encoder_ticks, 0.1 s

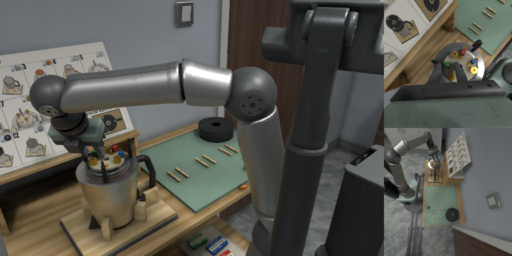R joints -60 9 -10 87 -29 87 97, 408 281 234, 37 -36 -86, -69 -72 1, 33. Torso joints 310. Base. Camera -242 484 620, 70 -56 -45, -62 -78 0
1362,2155,1931,3040,1717,3034,3147,33,310,0,0,2048

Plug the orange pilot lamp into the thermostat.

1360,2156,1932,3034,1716,3041,3146,33,310,0,0,2048
